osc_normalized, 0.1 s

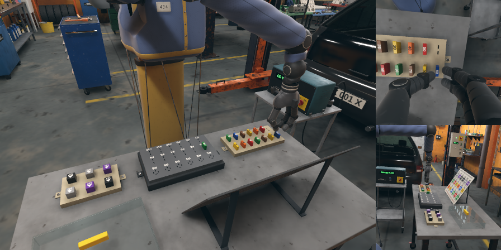R 706 277 78, 0 6 -100, 3 100 6, 13, tips 0 -18 176, 15 17 178, -15 17 178. Base. Camera 1257 -404 620, -75 33 -57, 40 92 0

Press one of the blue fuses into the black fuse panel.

[0.003, -0.001, -0.013, 0.000, 0.000, 0.000, 0.84, 0.000, 0.000, 0.000, 0.000, 0.000, 0.000, 0.000, 0.000, 0.000, 0.000, 0.000, 0.000]
